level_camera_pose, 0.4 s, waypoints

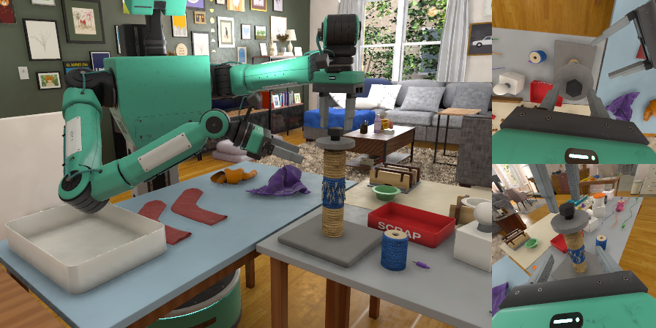R 115 219 891, 93 38 -3, -3 0 -100, 84. L 210 148 888, -2 100 -1, -69 0 72, 56. Base. Camera 1098, -1 26 97, 100 3 0
R529555473593538497497500400084 L552537472498600499431500572056 B500500500

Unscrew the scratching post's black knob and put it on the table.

R529555473592538496496500400084 L552542472500600501428499569056
